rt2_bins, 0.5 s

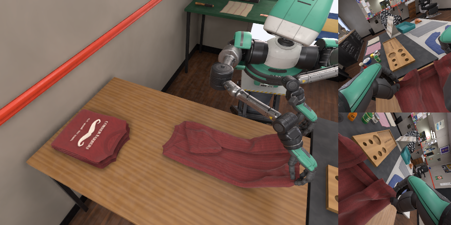R 671 21 1009, 39 -9 -92, 25 97 1, 0, tips 15 42 123, 22 58 126, 4 58 126, -12 52 122, -28 54 109. L 459 66 1013, 26 -5 -96, -22 -98 -1, 0, tips 19 -44 123, 21 -58 126, 4 -55 125, -12 -50 122, -28 -52 109. Base. Camera 1102 -326 1746, -65 -17 -74, -22 97 -3

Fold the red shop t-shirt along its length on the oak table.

0 127 124 133 128 128 128 255 128 128 128 128 128 128 128 128 128 128 128 128 128 128 128 127 124 133 128 128 128 255 128 128 128 128 128 128 128 128 128 128 128 128 128 128 128 128 128 128
